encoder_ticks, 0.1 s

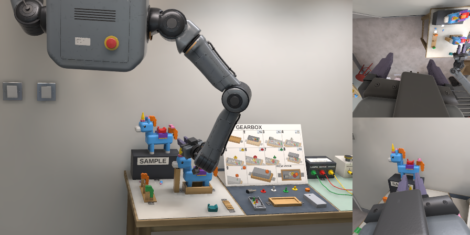R joints -11 51 -68 77 67 36 48, 320 -311 242, 88 47 6, 45 -87 20, 21. L joints 148 23 -125 136 -47 32 -162, 320 108 591, 0 0 -100, 0 -100 0, 94. Torso joints 711. Base. Camera -1589 -297 838, 97 1 -25, 3 -100 6
1929,2628,1274,2928,2806,2457,2598,21,3734,2315,625,3595,1510,2407,204,94,711,0,0,2048

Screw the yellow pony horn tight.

1985,2750,1193,3091,2720,2316,2282,21,3734,2314,625,3594,1510,2407,204,94,711,0,0,2048
